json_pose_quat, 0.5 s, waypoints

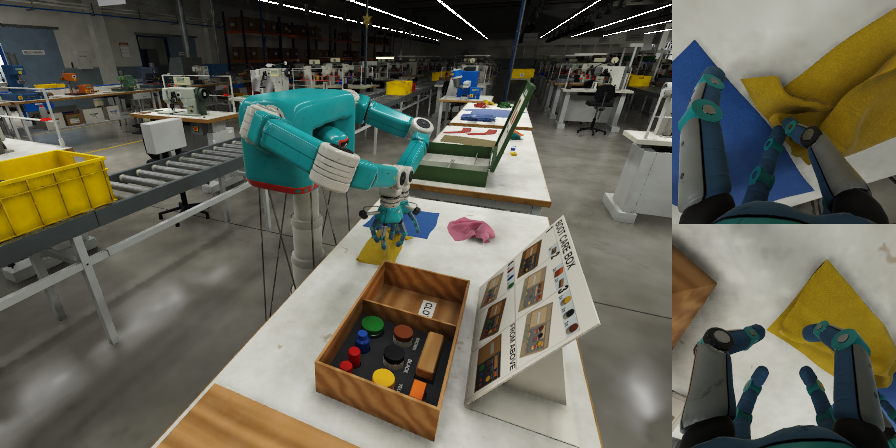R 378 -121 89, 1 0 -100, -2 100 0, 54, tips 0 -34 123, 33 0 123, 0 33 123, -33 0 123. L 348 86 31, 1 0 -100, 28 -96 0, 0, tips 0 7 126, 75 0 122, 0 -5 127, -76 0 122. Base. Camera 676 -1057 616, -41 80 -43, 89 46 -1
{"right": {"position": [0.378, -0.121, 0.089], "rotation": [0.003, -0.010, 1.000, 0.001], "gripper": 0.054, "thumb": [0.000, -0.034, 0.123], "index": [0.033, 0.000, 0.123], "middle": [0.000, 0.033, 0.123], "ring": [-0.033, 0.000, 0.123]}, "left": {"position": [0.348, 0.086, 0.031], "rotation": [0.002, -0.990, -0.139, -0.004], "gripper": 0.000, "thumb": [0.000, 0.007, 0.126], "index": [0.075, 0.000, 0.122], "middle": [0.000, -0.005, 0.127], "ring": [-0.076, 0.000, 0.122]}, "base": [0.000, 0.000, 0.000]}

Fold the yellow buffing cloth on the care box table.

{"right": {"position": [0.347, -0.094, 0.047], "rotation": [0.002, -0.009, 1.000, 0.003], "gripper": 0.056, "index": [0.034, 0.000, 0.123], "middle": [0.000, 0.035, 0.123], "ring": [-0.034, 0.000, 0.123]}, "left": {"position": [0.347, 0.086, 0.031], "gripper": 0.001, "thumb": [0.000, -0.015, 0.113], "middle": [0.000, 0.021, 0.111], "ring": [-0.075, 0.000, 0.122]}, "base": [0.000, 0.000, -0.001]}
